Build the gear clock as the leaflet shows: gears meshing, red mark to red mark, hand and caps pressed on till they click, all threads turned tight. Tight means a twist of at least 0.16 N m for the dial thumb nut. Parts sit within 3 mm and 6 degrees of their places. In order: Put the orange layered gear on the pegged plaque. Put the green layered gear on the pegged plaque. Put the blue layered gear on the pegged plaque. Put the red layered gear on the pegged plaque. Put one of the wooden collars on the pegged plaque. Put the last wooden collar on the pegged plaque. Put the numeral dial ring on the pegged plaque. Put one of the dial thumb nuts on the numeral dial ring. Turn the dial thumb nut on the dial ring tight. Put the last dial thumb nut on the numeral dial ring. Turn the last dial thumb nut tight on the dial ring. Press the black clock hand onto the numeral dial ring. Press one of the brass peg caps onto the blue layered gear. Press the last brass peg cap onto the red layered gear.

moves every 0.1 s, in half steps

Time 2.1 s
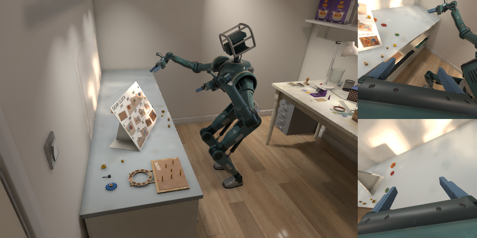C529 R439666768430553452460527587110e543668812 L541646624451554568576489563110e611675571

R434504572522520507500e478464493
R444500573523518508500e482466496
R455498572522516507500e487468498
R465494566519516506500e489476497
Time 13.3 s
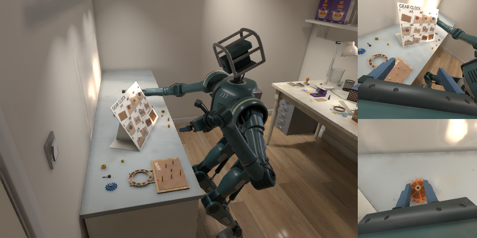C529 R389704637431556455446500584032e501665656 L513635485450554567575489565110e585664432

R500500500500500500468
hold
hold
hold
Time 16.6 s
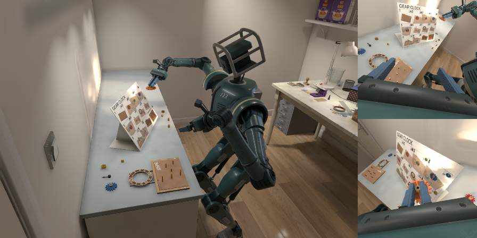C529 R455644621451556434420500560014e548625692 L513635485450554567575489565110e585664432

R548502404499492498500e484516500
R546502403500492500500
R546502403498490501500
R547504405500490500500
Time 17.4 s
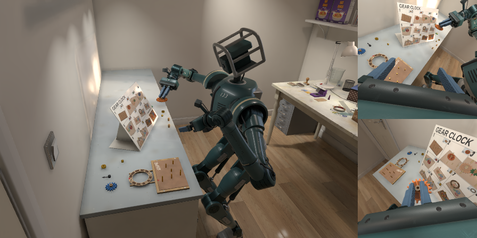C529 R476645578459556428413500549014e524646683 L513635485450554567575488565110e585664432

R547502405500492500500
R546504403500492500500
R543508402500492500500
R541510403500492500500e423516407
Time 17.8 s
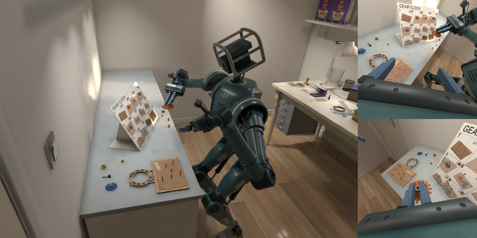C529 R486647557463556426410500544014e504654665 L513635485450554567575489565110e585664432

R539516402500492500500
R531520402500492500500
R525526403498490501500
R521532403498490501500
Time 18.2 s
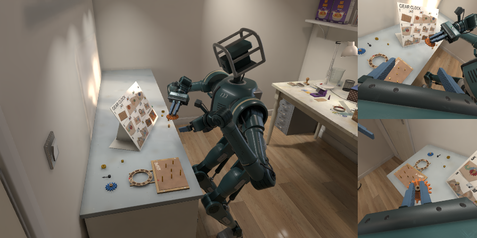C529 R492651538468556424408500539014e491658642 L513635485450554567575489565110e585664432

R516538403500492500500
R510542404500492500500
R505548407500492500500
R499552410500492500500e503522433
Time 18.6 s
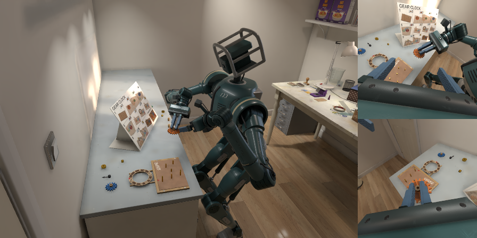C529 R495661513473556422405500532014e489663622 L513635485450554567575489565110e585664432

R495552410497492499500e505518438
R495552410497492499500e510522438
R496554412500492500500
R494554412500492500500
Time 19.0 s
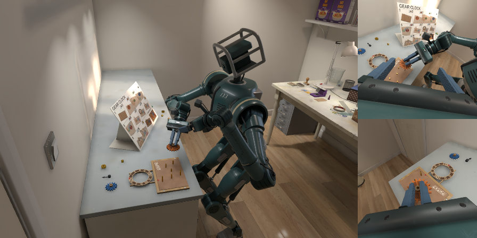C529 R494673493478556420404500527014e491668607 L513635485450554567575488565110e585664432

R493554411498492501500
R494554412498492501500
R494554421500494500500
R494552438500496500500
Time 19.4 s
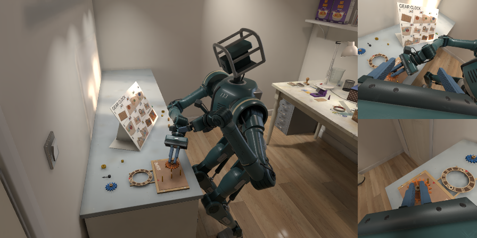C529 R494684474482556419402500521014e495670593 L513635485450554567575489565110e585664432

R493546465
R494536489499498498500
R496522502
hold
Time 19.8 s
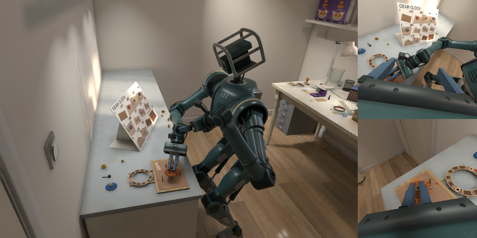C529 R493691471483556419402500520014e498673590 L513635485450554567575489565110e585664432

hold
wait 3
R497504499500502500500
R497508499
R500510500
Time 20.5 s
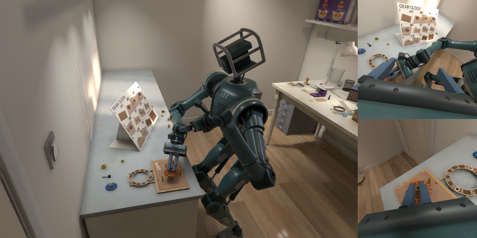C529 R493692471483556419402500521014e498673590 L513635485450554567575488565110e585664432

R502510499
R500512500
R500512500
R500512500
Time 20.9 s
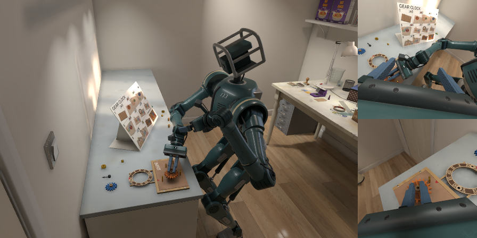C529 R493694471483556419402500521014e499674590 L513635485450554567575489565110e585664432

R500514500
R500520500
R499516498
R500510500
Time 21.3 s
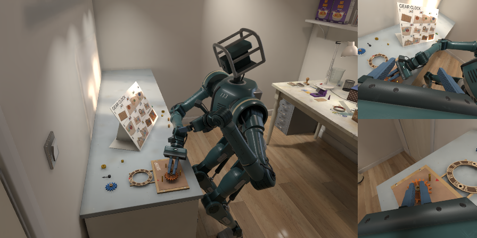C529 R493697471483556419402500521014e500676590 L513635485450554567575488565110e585664432

R500510500
R500512500
R500512500
R500510500
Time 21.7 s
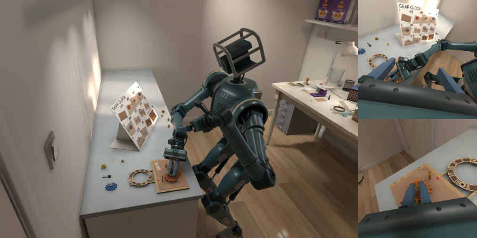C529 R493699471483556419402500521014e500677590 L513635485450554567575488565110e585664432

R500510500
hold
hold
R500502500502500499518
